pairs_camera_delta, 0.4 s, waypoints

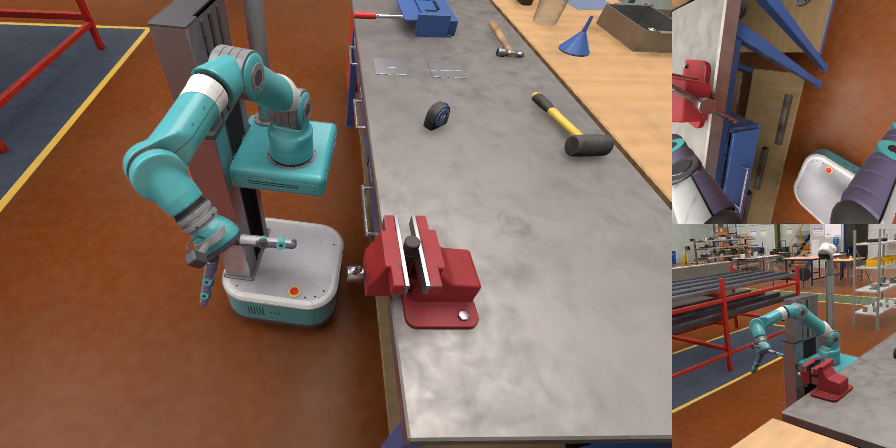R -140 94 597, 55 76 36, -83 52 19, 106, tips 0 -93 100, 10 93 101, -10 93 101. Camera 1476, 4 -65 -76

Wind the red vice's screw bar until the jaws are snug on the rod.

done
